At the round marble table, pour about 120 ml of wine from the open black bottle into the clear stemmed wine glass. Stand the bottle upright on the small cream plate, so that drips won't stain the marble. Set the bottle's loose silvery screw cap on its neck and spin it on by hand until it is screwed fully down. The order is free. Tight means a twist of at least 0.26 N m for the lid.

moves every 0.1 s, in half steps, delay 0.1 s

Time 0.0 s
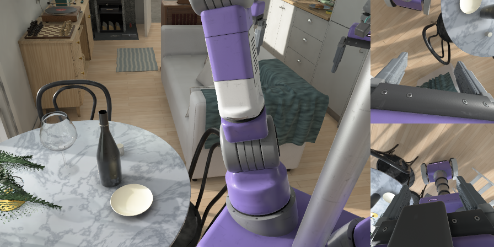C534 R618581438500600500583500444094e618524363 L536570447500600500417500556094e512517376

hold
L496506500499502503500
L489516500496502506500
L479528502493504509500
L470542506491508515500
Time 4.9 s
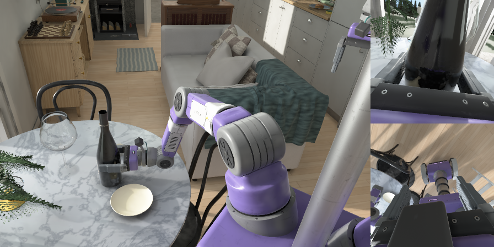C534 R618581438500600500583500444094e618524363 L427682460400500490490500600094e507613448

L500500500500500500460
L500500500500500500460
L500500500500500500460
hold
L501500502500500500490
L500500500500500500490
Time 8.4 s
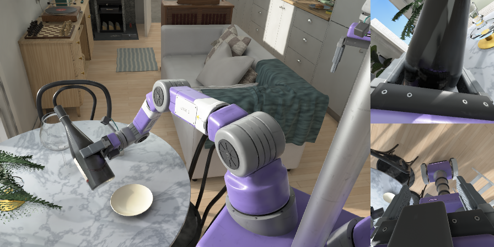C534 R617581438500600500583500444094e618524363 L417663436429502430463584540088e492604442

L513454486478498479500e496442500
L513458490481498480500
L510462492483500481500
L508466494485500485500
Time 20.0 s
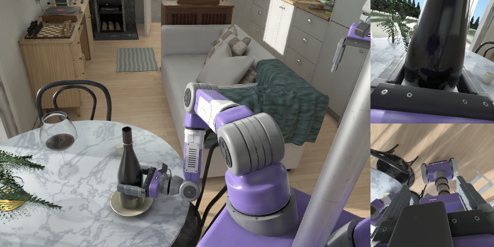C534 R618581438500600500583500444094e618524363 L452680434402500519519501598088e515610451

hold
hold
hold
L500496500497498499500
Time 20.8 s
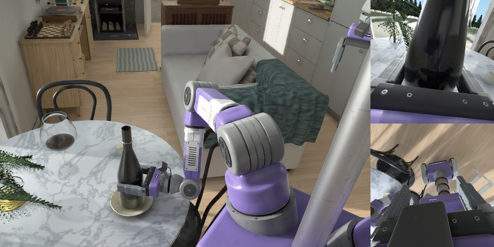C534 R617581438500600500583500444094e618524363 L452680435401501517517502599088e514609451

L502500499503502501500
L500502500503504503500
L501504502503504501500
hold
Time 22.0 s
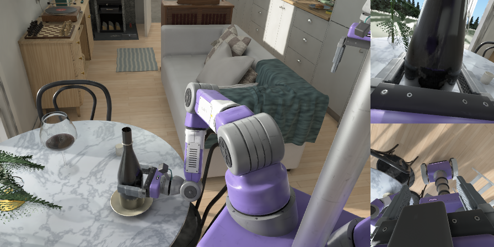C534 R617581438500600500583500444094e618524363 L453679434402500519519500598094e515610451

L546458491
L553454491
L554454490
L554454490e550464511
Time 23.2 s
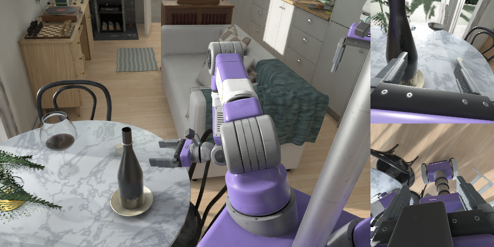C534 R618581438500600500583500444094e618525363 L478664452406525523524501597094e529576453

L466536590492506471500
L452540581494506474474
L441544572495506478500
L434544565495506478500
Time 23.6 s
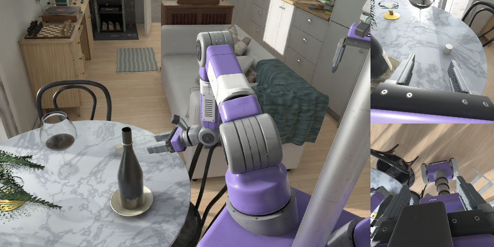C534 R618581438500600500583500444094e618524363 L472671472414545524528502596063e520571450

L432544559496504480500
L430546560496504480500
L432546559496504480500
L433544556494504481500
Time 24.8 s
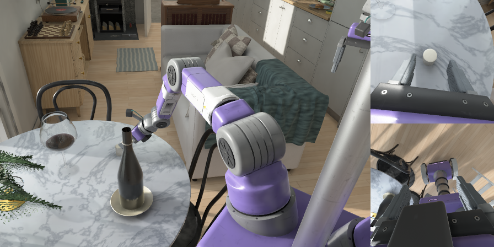C534 R618581438500600500583500444094e618524363 L442691501434571525535500594063e502589448

hold
hold
L500502500
hold
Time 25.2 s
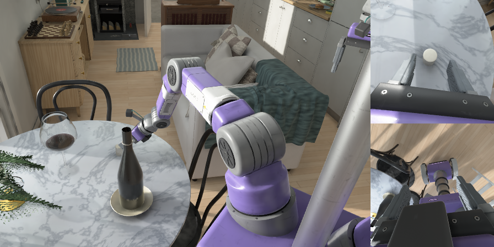C534 R618581438500600500583500444094e618524363 L442691501434570525535499594063e502589448

L498502501
hold
hold
hold
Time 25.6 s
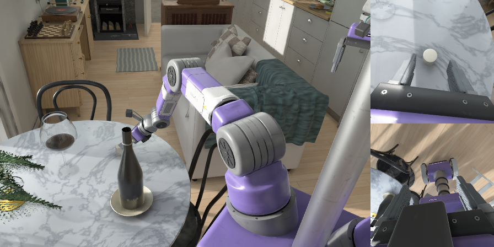C534 R618581438500600500583500444094e618524363 L441692501434570525535500594063e502590448

L494508500
L486518504
L476532506
L468540507498498501500
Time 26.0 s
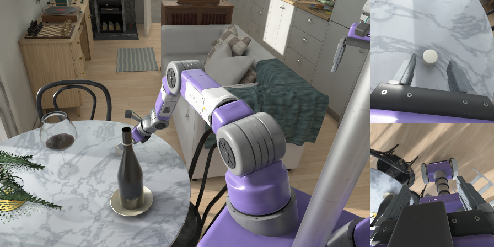C534 R618581438500600500583500444094e618524363 L440694501434570525535499594063e501592448

L464544508
L465544510
L473536507
L482522503
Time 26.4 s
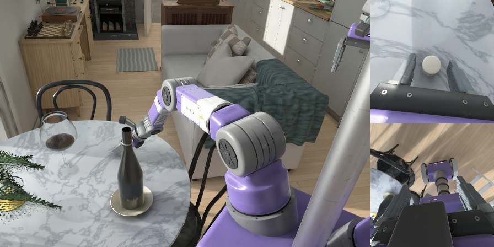C534 R618581438500600500583500444094e618524363 L433703503433571524534501594063e497606445

L491510504
hold
hold
L500500500499500498460
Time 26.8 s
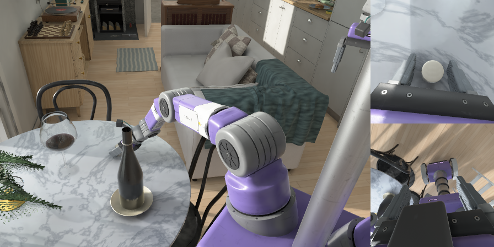C534 R618581438500600500583500444094e618524363 L430706504433570524534500594063e496612443

L500500500499500498460
L500498500500500500460
L500500500500500500460
L500500500500500500460
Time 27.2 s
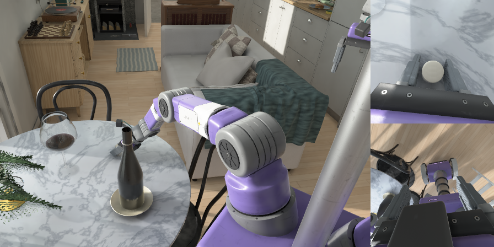C534 R618581438500600500583500444094e618524363 L430706504434571524534500594040e496612443

hold
hold
hold
hold
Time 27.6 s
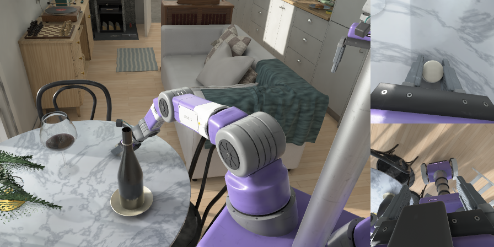C534 R618581438500600500583500444094e618524363 L430706504434571524534500594035e496612443

hold
L500492500
L500480500500498500500
L500458500501496502500
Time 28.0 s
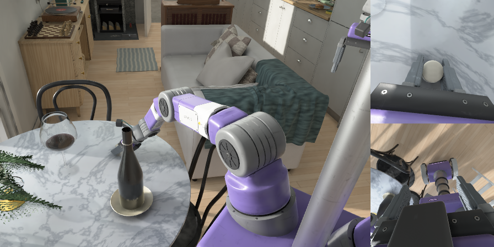C534 R618581438500600500583500444094e618524363 L430705504434571524534500594035e496611443

L501442497500492500500
L505422491500488500500e496418506
L509412481500484500500e498404501
L517408467500478500500e506400500
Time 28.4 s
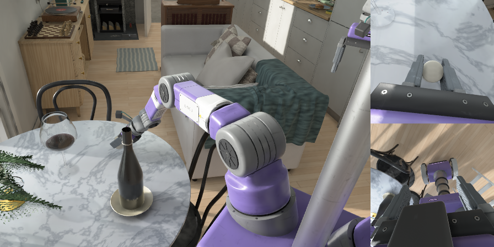C534 R618581438500600500583500444094e618524363 L431693503432570520529500596035e496598445

L523412451500472500500e510402494
L529414445500468500500
L528416443499466498500
L528416443497468499500
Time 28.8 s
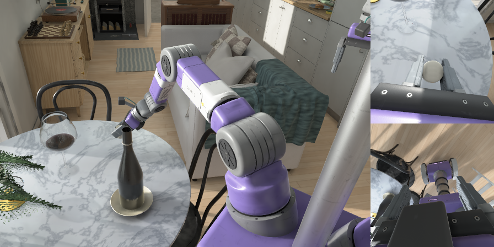C534 R618581438500600500583500444094e618524363 L435674494429570508511499599035e498577444

L530418442498468501500
L532418441498466501500
L532418441497466499500
L533420439499468498500
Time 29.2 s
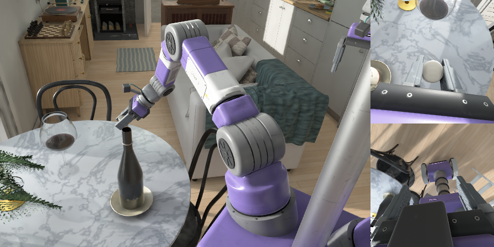C534 R618581438500600500583500444094e618524363 L441656481429570491487499599035e501560439

L534424436500468500500
L539428432498468501500
L540430429497468499500
L543434426499470498500
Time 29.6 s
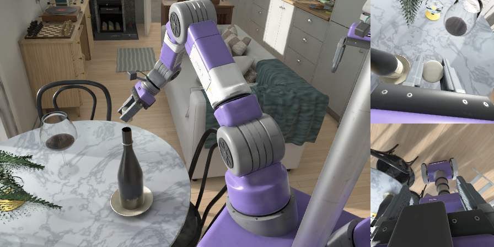C534 R618581438500600500583500444094e618524363 L450637465434570473462500592035e505543428

L544440423500470500500
L544444423498472501500
L543446426497472499500
L538454436499476498500
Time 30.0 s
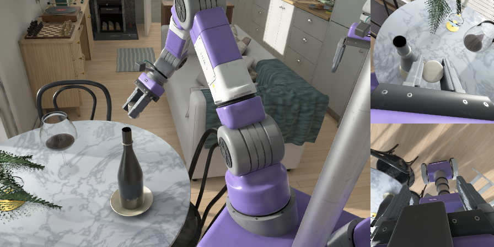C534 R618581438500600500583500444094e618524363 L458626451440570462446499584035e507534420

L530462448500480500500
L521474463498486501500
L512486478498492501500
L507494491
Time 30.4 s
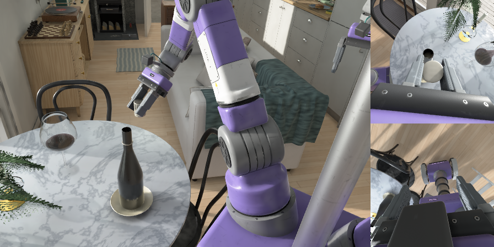C534 R618581438500600500583500444094e618524363 L465617439447570453434499575035e508528410

L502498499499498498500
L500500500
hold
hold
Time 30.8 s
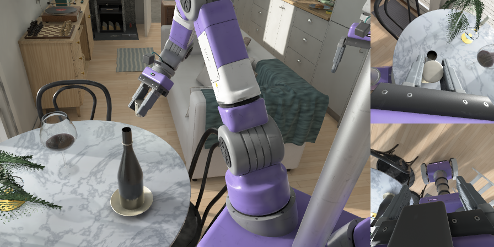C534 R618581438500600500583500444094e618524363 L465617438448571452433500574035e508527410

L493502494
L483504485
L467508473
L459514463
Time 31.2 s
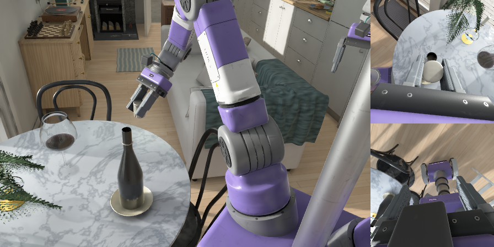C534 R618581438500600500583500444094e618524363 L463617437448571452433500574035e508527409

L462518466502498499500
L469520474
L484522487
L494522496
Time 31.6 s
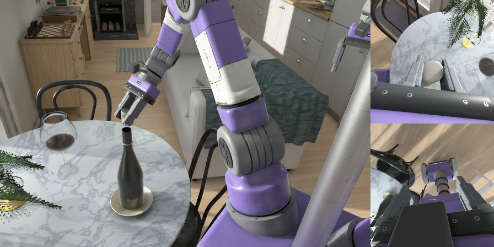C534 R618581438500600500583500444094e618524363 L455621430448571452432500573035e506527408

L500514500
hold
hold
hold
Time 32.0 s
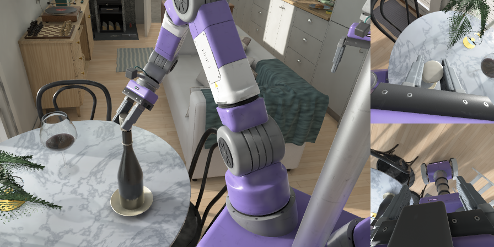C534 R618581438500600500583500444094e618524363 L455624429448571452432500573035e506528409

hold
hold
hold
L500502500
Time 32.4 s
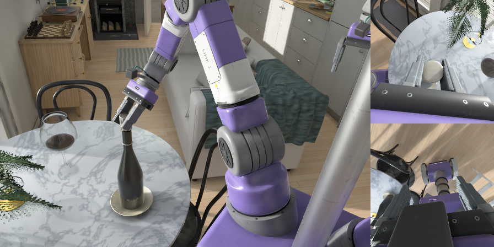C534 R618581438500600500583500444094e618524363 L455624429448571452432500573035e506528409

L500506500
L500510500
L500512500
L500512500
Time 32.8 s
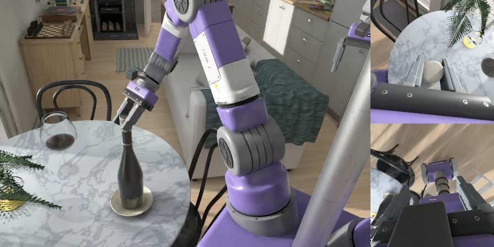C534 R618581438500600500583500444094e618524363 L455625430448571452432500573035e506529411

L500510500
L500510500
L500512500
L500512500
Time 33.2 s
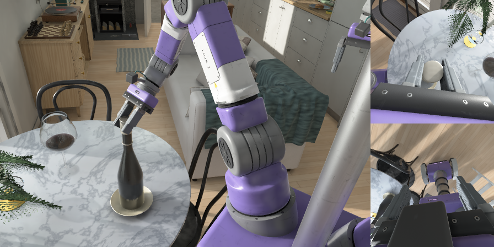C534 R618581438500600500583500444094e618524363 L455627430448571452432500573035e505530412

L500512500
L500512500
L500512500
L500510500
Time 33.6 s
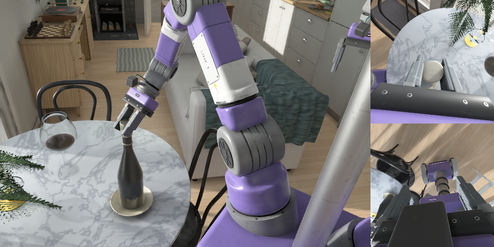C534 R618581438500600500583500444094e618524363 L455630430448571452432500573035e505531413

L500510500
L500512500
L500512500
L500512500
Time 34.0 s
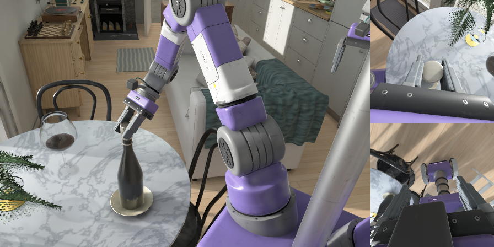C534 R618581438500600500583500444094e618524363 L455632430448571452432500573035e504532415

L500512500e491506504
L500510500
L500510500
L500500500
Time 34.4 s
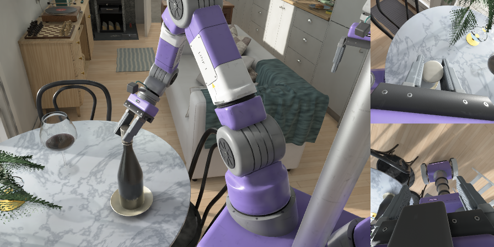C534 R618581438500600500583500444094e618524363 L455635430448571452432500573035e503533416

hold
hold
hold
hold
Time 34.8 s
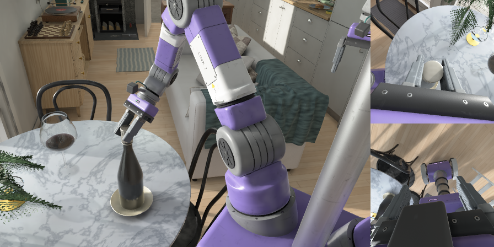C534 R618581438500600500583500444094e618524363 L455635430448571452432500573035e503533416

hold
L498500501500500500517
hold
hold
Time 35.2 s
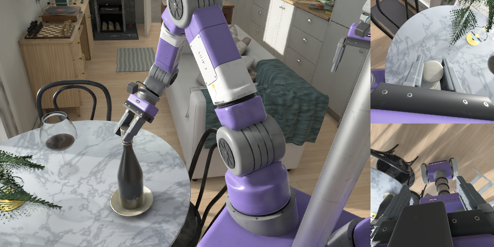C534 R618581438500600500583500444094e618524363 L455635430448571452432500573035e503533416

hold
hold
hold
hold
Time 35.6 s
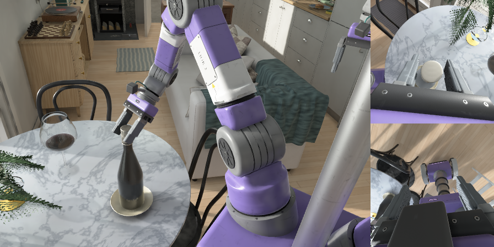C534 R618581438500600500583500444094e618524363 L454635430448571452432500573052e503533416

hold
hold
L503502501501500497500
L503506501507498495500
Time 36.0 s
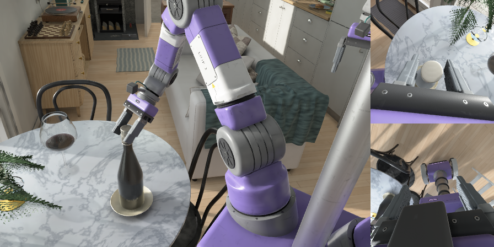C534 R618581438500600500583500444094e618524363 L454635430448571452432500573052e503533416

L503512503514494487500
L503520503522492480500
L504522505527492478500
L506522504527492478500
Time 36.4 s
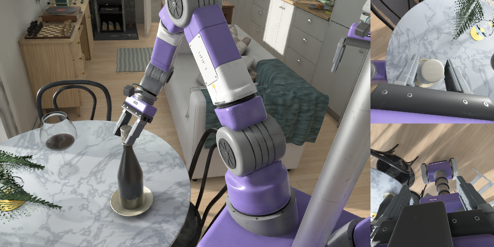C534 R618581438500600500583500444094e618524363 L455637430457580458429499571052e502532413

L509522505527490476500
L507522506529490475500
L506520508529490475500
L507520506529490475500
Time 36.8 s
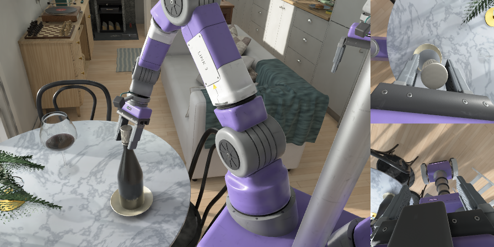C534 R618581438500600500583500444094e618524363 L457642431475593473424498565052e501530408

L508518508529492477500
L507518506527492478500
L505514507523494482500
L502510504516494487500
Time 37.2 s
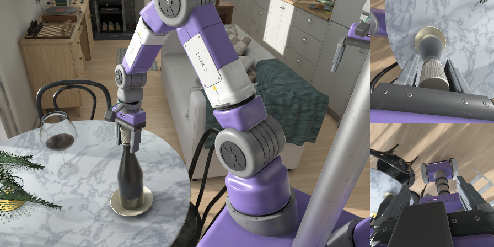C534 R618581438500600500583500444094e618524363 L458646433493599492420499560052e498530405

L501504502508466494500
L503502501504424498500
L503500501502400499500
L500500500500394500500
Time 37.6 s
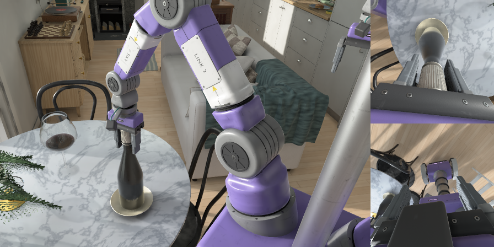C534 R618581438500600500583500444094e618524363 L458648433499600500406500534052e496531405

L500500500499392498500
L500500500499392498500
L500500500500394500500
L500500500500394500500
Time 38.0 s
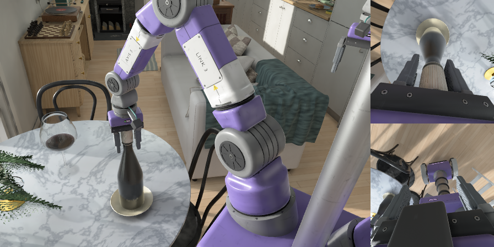C534 R618581438500600500583500444094e618524363 L458648433500600500410500456052e497531406

L502500499500394500500
L500500500500392500500
L500500500500392500500
L500500500500394500500
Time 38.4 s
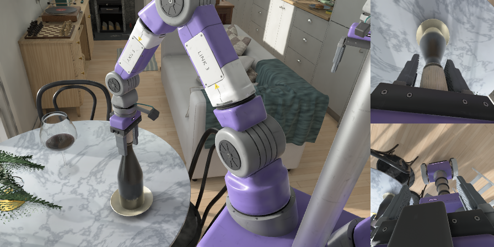C534 R618581438500600500583500444094e618524363 L459648433500600500469500405052e499531408

L500500500500394500500
L500500500500394500500
L500500500500392500500e502500506
L500500500500392500500
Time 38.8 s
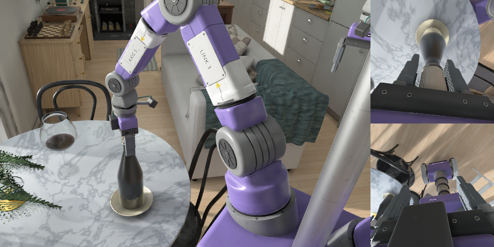C534 R618581438500600500583500444094e618524363 L459648433500600500546500411052e500531410

L500500500500394500500
L500500500500394500500
L500500500500392500500
L500500500500394500500
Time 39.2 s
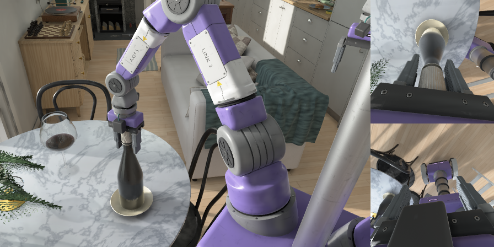C534 R618581438500600500583500444094e618524363 L459648433500600500596500472052e501531412

L500500500500406500500
L500502500500424500460
L500504500500452500460
L500508500500480500460
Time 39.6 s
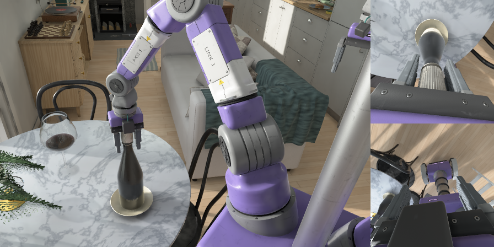C534 R618581438500600500583500444094e618524363 L459648433500600500591500540052e504532415

L500508500
L500504500500502500460
L500502500500502500464
hold
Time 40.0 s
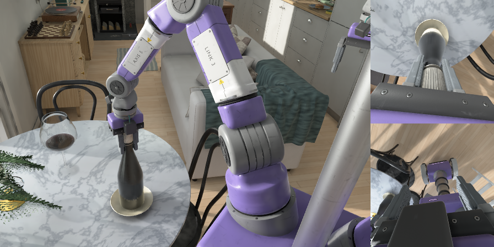C534 R618581438500600500583500444094e618524363 L458649433500600501588500548034e504533416

hold
L503504501500506500500
L503508501500522500500
L502514499500542500500
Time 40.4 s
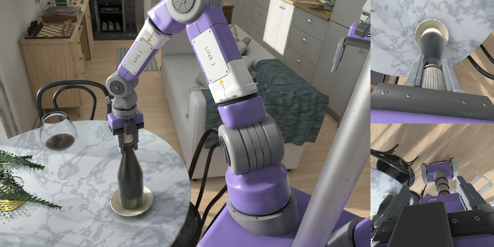C534 R618581438500600500583500444094e618524363 L458649433500600501588500547034e504533416

L500518500500562500500
L501520502500576500500
L501522502498588501500
L503522501498594501500
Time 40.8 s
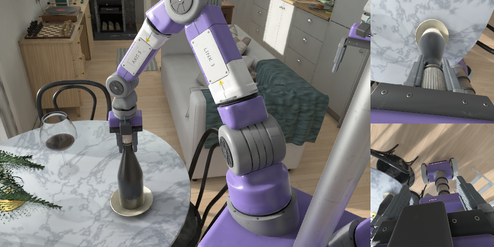C534 R618581438500600500583500444094e618524363 L458649433500600501600500508034e502533414

L502522499500598500500
L500522500500598500500
L500524500500598500500
L501524502501598502500
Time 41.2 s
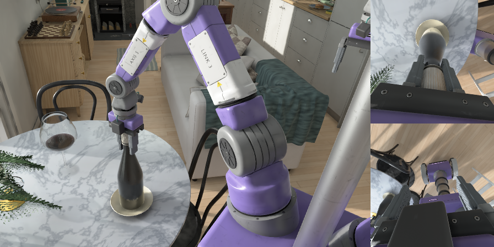C534 R618581438500600500583500444094e618524363 L458649433500600501581500442033e500532412

L501522502501598502500
L501522502499598503500
L499522503501598502500
L499524503501598502500
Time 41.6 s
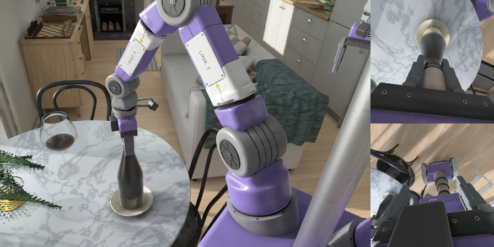C534 R618581438500600500583500444094e618524363 L459649433500600500523500403034e498532410

L499524503501598502500
L501522502500598500500
L501522502500598500500
L501524502500598500500
